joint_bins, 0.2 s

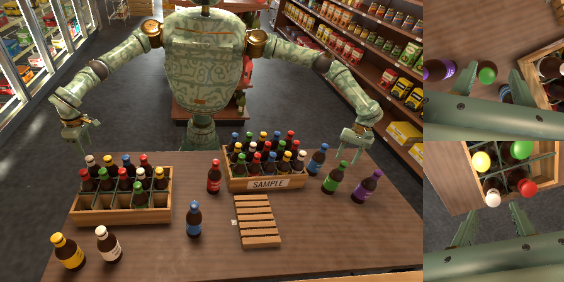R joints 65 41 -49 64 104 -124 -40, 555 -392 261, 0 -1 -100, 99 10 0, 52. L joints 71 81 -88 56 138 -68 -42, 423 661 228, 37 -16 -92, -42 -91 -1, 52. Torso joints 435. Base. Camera 1156 114 898, -75 -3 -66, -9 99 6

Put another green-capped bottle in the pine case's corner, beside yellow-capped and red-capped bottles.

128 128 128 129 128 128 128 120 123 126 133 121 131 127 129 120 128 128 128 128
